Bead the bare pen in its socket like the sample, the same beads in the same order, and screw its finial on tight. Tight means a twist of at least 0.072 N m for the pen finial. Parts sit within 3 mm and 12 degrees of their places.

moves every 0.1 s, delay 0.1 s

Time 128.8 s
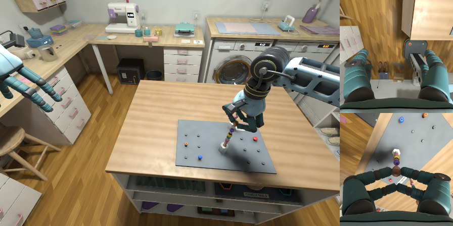C546 R557597332500600500449500586012t519486609i519514609m481506607r481494607e609544275 L412559319500600500600500491112t519566631i519434631m481434631r481566631e381520251

R500506499
R501505499
R501505499
R501505499
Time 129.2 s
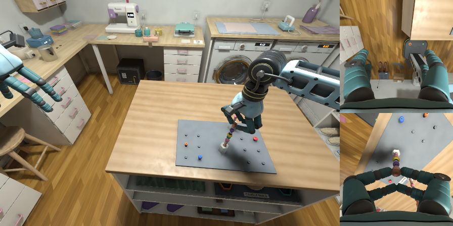C546 R557600332500600500449500586012t519486609i519514609m481506607r481494607e609544275 L412559319500600500600500491112t519566631i519434631m481434631r481566631e381520251

R500506499
R500506499
hold
R501503498
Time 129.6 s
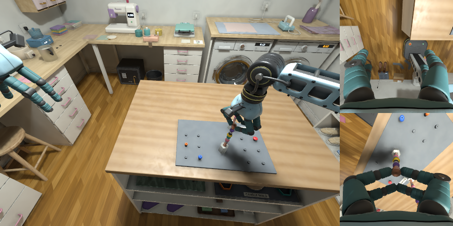C546 R557601332500600500449500586012t519486609i519514609m481506607r481494607e609545275 L412559319500600500600500491112t519566631i519434631m481434631r481566631e381520251

R501501498
hold
R500500499
hold
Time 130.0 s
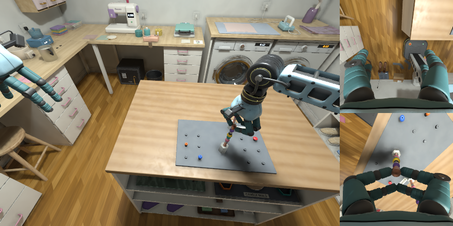C546 R558604332500600500448500586011t519486609i519514609m481506607r481494607e610548275 L412561318500600500600500492112t519566631i519434631m481434631r481566631e382523249

hold
R501500499
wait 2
R501500498500507500500 L502505499502501499500t500492500i500508500m500508500r500492500
R502500497500516500500 L503511498504502498500t500488500i500512500m500512500r500488500
R502500494500529500500 L506520498506504496500t500488500i500512500m500512500r500488500
R502500492500539500500 L510527498508506494500t500489500i500511500m500511500r500489500
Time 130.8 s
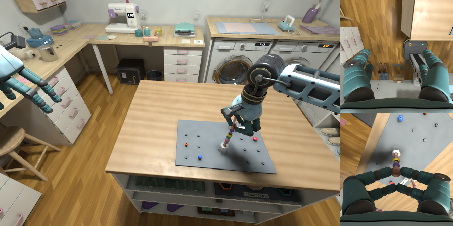C546 R558602332500600500458500591011t519486609i519514609m481506607r481494607e609545275 L412561319501600502599499490099t519557631i519442631m481442631r481558631e379524250

R501500491500547500500 L515533499510507492500t500489500i500511500m500511500r500489500
R501500491500551500500 L520536500511508492500t500489500i500511500m500511500r500489500e483583511
R499500490500555500500 L526537501512509492500t500489500i500511500m500511500r500489500e492610523
R497500490500561500500e502496497 L532540502514509490500t500489500i500511500m500511500r500489500e503607519
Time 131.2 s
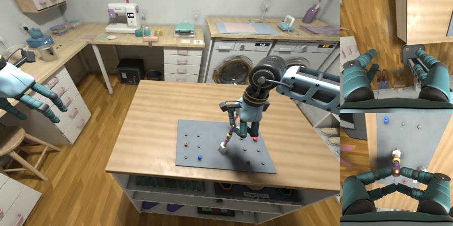C546 R559604329500600500501500600011t519486609i519514609m481506607r481494607e611548273 L417573318509599511598493483076t519545631i519453631m481453631r481547631e375541249

R495500490500567500500e501496498 L540542504516510489500t500489500i500511500m500511500r500489500e510584506
R494500490500572500500e500495500 L546543503516510489500t500488500i500511500m500511500r500489500e511561493
R493500490500574500500e498497501 L549540503516510489500t500489500i500512500m500512500r500488500e512549489
R491500493500575500500e497497503 L551536504515510489500t500494500i500511500m500511500r500489500e514545491
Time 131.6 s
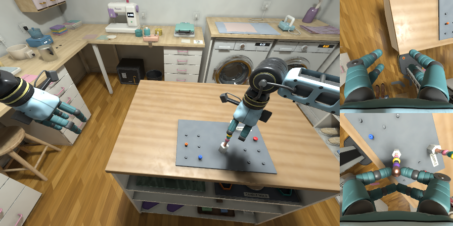C546 R556602326500600500575500566011t519486609i519514609m481506607r481494607e611544272 L430586321524593527594485468047t519530631i519467632m481467632r481533632e377573253

R489500496500575500500e495497505 L552533505515510489500t500496500i500506500m500506500r500494500e516542493
R489500499500574500500e493496507 L554531505515511489500t500497499i500503499m500503499r500497499
R489500501500574500500 L556529505515511489500t500498500i500502500m500502500r500498500
R490500503500574500500 L559527504516511489500
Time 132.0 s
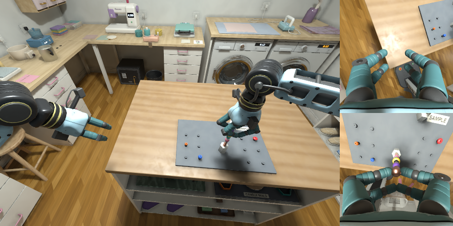C546 R553604325500600500599500487011t519486609i519514609m481506607r481494607e610545274 L448599323538584539588481456033t519524631i519474631m481474631r481526631e382588250

R491500505500575500500 L560525504516511489500r500499500
R492500507500575500500 L561523502516511488500i500501500m500501500
R494500509500575500500e491494508 L561521502516511488500
R496500510500575500500 L561519500515511489500
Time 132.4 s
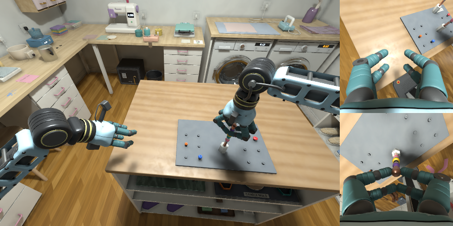C546 R550604327500600500556500417011t519486609i519514609m481506607r481494607e607544277 L468607324553571547579480442032t519524631i519476631m481476631r481524631e389598249

R499500510500575500500 L561518500515510489500
R501499510500574500500 L562517498515511489500
R504500510500574500500 L563517497516511489500
R506500509500574500500 L563516495516511489500
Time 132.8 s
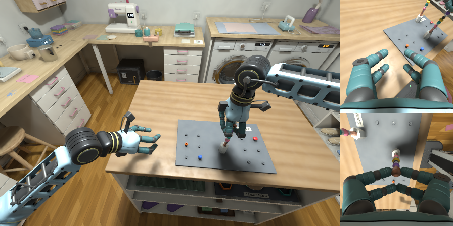C546 R549602331500600499474499403011t519486609i519514609m481506607r481494607e605541279 L488610326567555551569482430032t519524631i519476631m481476631r481524631e398606250

R508500508501575500500 L563515494516511489500
R510500506500575499500e500495499 L563514492516511489500
R511500504500573499500e501495498 L563513491517512489500
R510499502500567500500e502495497 L563512491517512489500
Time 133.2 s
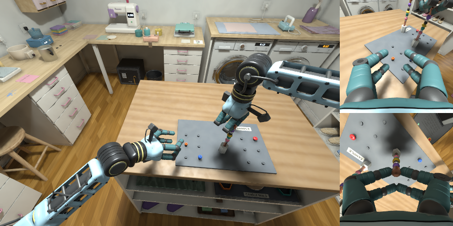C546 R552602334500600500410500456011t519486609i519514609m481506607r481494607e604540278 L509614325578536550558488419032t519524631i519476631m481476631r481524631e410613249

R509499500500560500500e503496496 L562511491516511489500
R508499499500550500500 L562507493515511489500
R507500498500541500500 L561504497513510490500
R505500497500531500500 L555505505509507494500
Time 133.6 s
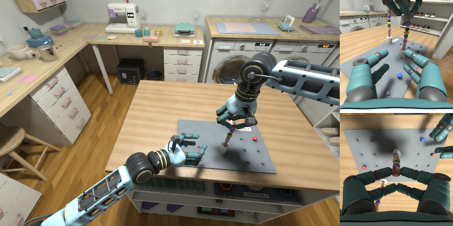C546 R555602334500600499402500521011t519486609i519514609m481506607r481494607e605539277 L530616322588517545546496411032t519524631i519476631m481476631r481524631e420616256

R503500498500522500500 L547506511
R502499498500513500500 L539507513
L532506513
L525505511
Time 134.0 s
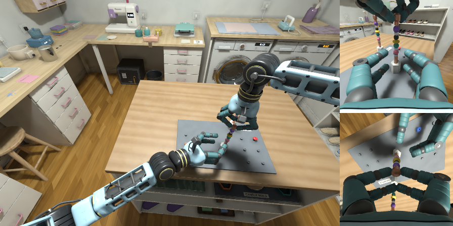C546 R556602334500600499411500545011t519486609i519514609m481506607r481494607e606538276 L546617325590510542542500409032t519524631i519476631m481476631r481524631e431616263

L519504509
L513503506
L509502505
L505502502500500500500
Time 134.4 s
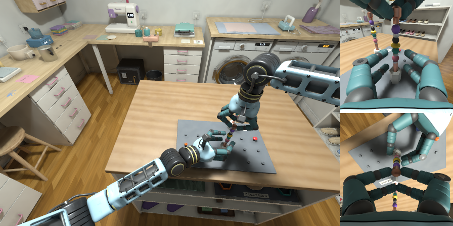C546 R556602334500600499411500546011t519486609i519514609m481506607r481494607e606538276 L552618328590510542542500409032t519524631i519476631m481476631r481524631e437616266

hold
hold
L499499499
hold
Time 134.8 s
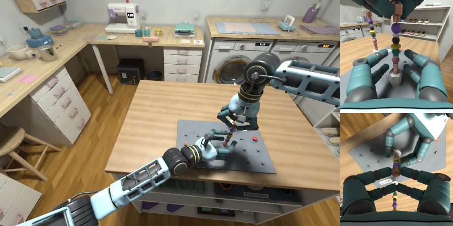C546 R556602334500600499411500545011t519486609i519514609m481506607r481494607e606538276 L553619329590510542542500409032t519524631i519476631m481476631r481524631e438615267

R499500499
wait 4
R498500499 L498499498
hold
hold
